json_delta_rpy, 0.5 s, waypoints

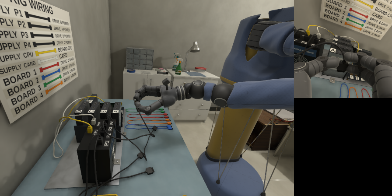R 281 -901 985, -7 -96 -28, -96 -1 28, 11, tips 0 -19 158, 15 11 159, -15 18 161. Base. Camera 787 -901 1231, -91 9 -41, 7 100 7

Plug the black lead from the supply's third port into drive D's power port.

{"arm": {"position": {"x": -23.4, "y": -69.2, "z": 6.2}, "rotation": {"roll": -11.3, "pitch": -2.7, "yaw": -2.9}, "grip": 0.00, "thumb": {"thumb_x": 0.0, "thumb_y": 7.9, "thumb_z": -4.0}, "index": {"index_x": 0.0, "index_y": -3.7, "index_z": -2.0}, "middle": {"middle_x": 0.0, "middle_y": -10.3, "middle_z": -4.3}}}
